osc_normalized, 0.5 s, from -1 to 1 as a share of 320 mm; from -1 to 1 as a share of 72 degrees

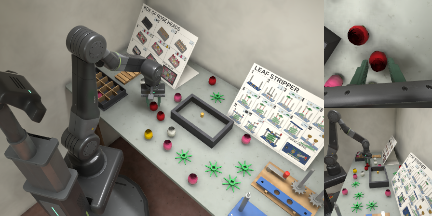R 394 -221 50, 0 0 -100, -26 97 0, 41. Base. Camera -513 -497 1151, 62 16 -77, 25 -97 0

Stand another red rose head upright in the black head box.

[-0.007, 0.076, 0.167, 0.000, 0.000, 0.000, 0.36, 0.000, 0.000, 0.000]
